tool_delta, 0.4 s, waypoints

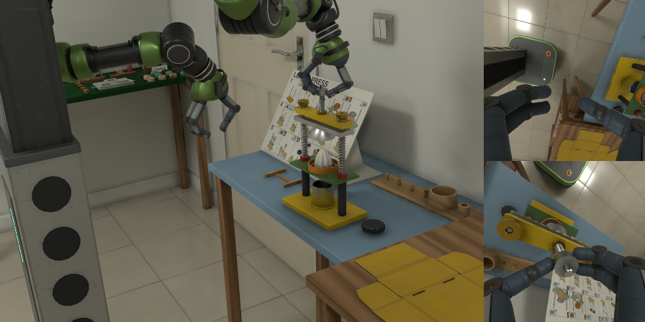R 175 407 1442, -20 98 10, -88 -22 42, 22, tips 0 -20 129, 12 19 130, -12 19 130. L -95 449 1320, 0 100 0, 82 0 58, 34, tips 0 27 130, 12 -25 131, -12 -25 131. Base. Camera 732, -2 37 93, 100 7 0

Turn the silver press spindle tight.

R498499500501473621485t500508496i500496498m500494497 L500500500500500500499t500500500i500500499m500500500 B500500500
